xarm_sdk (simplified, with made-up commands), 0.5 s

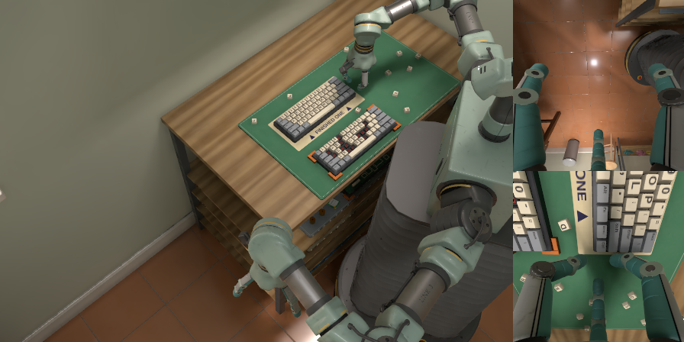R 382 -402 71, 0 0 -100, 53 -85 -1, 38, tips 0 -27 147, 23 13 147, -23 13 147. L 402 433 245, 0 0 -100, 0 -100 0, 142, tips 0 82 147, 71 -41 147, -71 -41 147. Base. Camera 257 825 1386, 21 -50 -84, -94 -34 -4
right.set_servo_cartesian([382.1, -401.7, 70.6, -179.7, 0.1, 32.0])
right.set_gripper_position(226)
right.move_thumb(0.0, -26.9, 146.6)
right.move_index(23.4, 13.3, 146.6)
right.move_middle(-23.3, 13.4, 146.6)
left.set_servo_cartesian([402.1, 432.8, 245.2, 179.9, 0.1, 0.1])
left.set_gripper_position(850)
left.move_thumb(0.0, 82.0, 146.6)
left.move_index(71.1, -41.0, 146.5)
left.move_middle(-71.1, -41.0, 146.5)
base.move(0.0, 0.0, 0.0)

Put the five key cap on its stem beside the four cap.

right.set_servo_cartesian([373.3, -556.7, 50.8, -179.7, 0.4, 10.9])
right.set_gripper_position(225)
right.move_thumb(0.0, -26.6, 146.7)
right.move_index(23.5, 13.5, 146.6)
right.move_middle(-23.6, 13.1, 146.6)
left.set_servo_cartesian([402.5, 432.4, 245.2, 179.9, 0.2, 0.1])
base.move(0.2, 0.0, 0.0)
